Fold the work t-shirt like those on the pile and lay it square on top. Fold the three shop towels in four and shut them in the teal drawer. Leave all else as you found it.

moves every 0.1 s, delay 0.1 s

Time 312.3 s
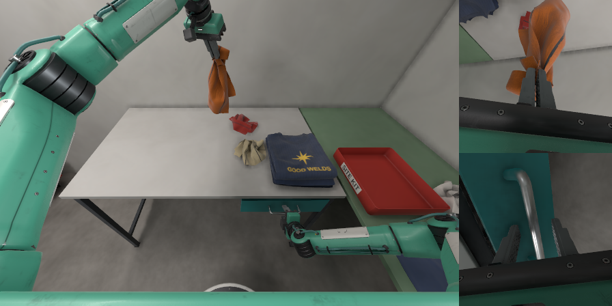C544 R566693347500557582501582443045e636603286 L487543419522587545410500544003e416532331 E500545

R499498499500500500460
R499499500500500500467
hold
hold
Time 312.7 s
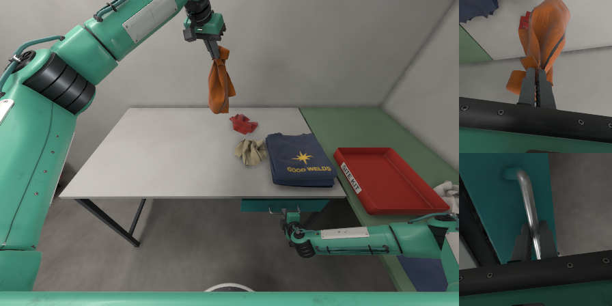C544 R566693347500558582501582442012e636603286 L487543419522587545410500544003e416532331 E500545

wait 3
R500499498
R500499494
R500499489
R500499483
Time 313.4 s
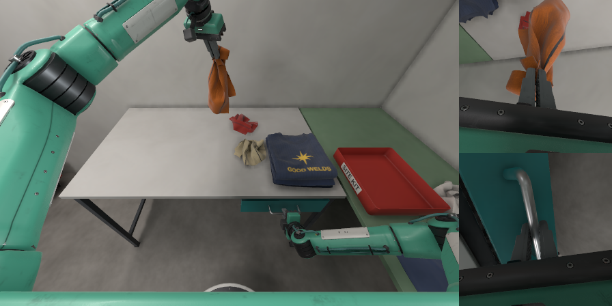C544 R566693346500557582501582443012e636603285 L487543419522587544410500544003e416532331 E500545

R499499476
R499499471
R499499467
R500499468
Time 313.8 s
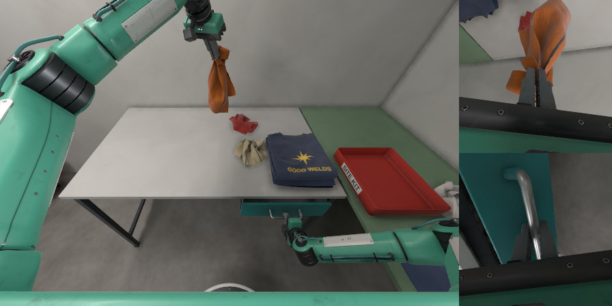C544 R566693340500557582501582443012e637604282 L487543418522587544410500544003e416532330 E500545

R500499469
R500499469
R500499468
R500499468
